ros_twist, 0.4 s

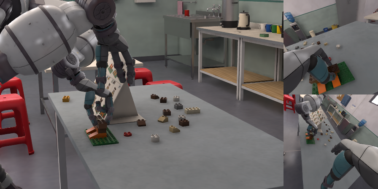R 386 -539 295, 1 0 -100, 66 75 0, 119, tips 21 -14 152, 30 130 154, 6 130 155. L 418 -140 70, 0 -27 -96, -100 -1 1, 13, tips 22 -34 153, 24 -80 155, 9 -55 80. Base. Camera 110 -1824 554, 26 94 -22, 96 -27 -2

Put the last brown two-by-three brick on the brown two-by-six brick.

right_twist: {linear: {x: 0.000, y: 0.000, z: 0.000}, angular: {x: 0.00, y: 0.00, z: 0.00}}
right_gripper: {position: 0.119}
right_thumb: {thumb_x: 0.000, thumb_y: 0.000, thumb_z: 0.000}
right_index: {index_x: 0.000, index_y: 0.000, index_z: 0.000}
right_middle: {middle_x: 0.000, middle_y: 0.000, middle_z: 0.000}
left_twist: {linear: {x: -0.003, y: -0.005, z: -0.033}, angular: {x: 0.00, y: 0.00, z: 0.00}}
left_gripper: {position: 0.000}
left_thumb: {thumb_x: 0.003, thumb_y: -0.026, thumb_z: -0.013}
left_index: {index_x: 0.003, index_y: 0.025, index_z: -0.015}
left_middle: {middle_x: 0.000, middle_y: 0.000, middle_z: -0.003}
cmd_vel: {linear: {x: 0.000, y: 0.000}, angular: {z: 0.000}}
